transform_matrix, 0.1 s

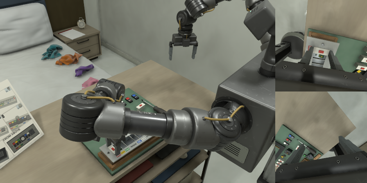R 510 -189 251, 0 0 -100, -62 -78 0, 110. L 421 368 75, 0 0 -100, 100 -7 0, 49. Base. Camera -124 779 848, 57 -58 -59, -71 -70 0
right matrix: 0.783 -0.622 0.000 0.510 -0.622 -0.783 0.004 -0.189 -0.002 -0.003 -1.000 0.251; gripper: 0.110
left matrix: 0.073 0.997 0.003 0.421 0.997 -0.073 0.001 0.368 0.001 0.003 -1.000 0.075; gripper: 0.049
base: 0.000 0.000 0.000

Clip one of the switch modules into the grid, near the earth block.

right matrix: 0.783 -0.622 0.000 0.510 -0.622 -0.783 0.004 -0.189 -0.003 -0.003 -1.000 0.251
left matrix: 0.073 0.997 0.003 0.420 0.997 -0.073 0.001 0.368 0.001 0.003 -1.000 0.075; gripper: 0.064
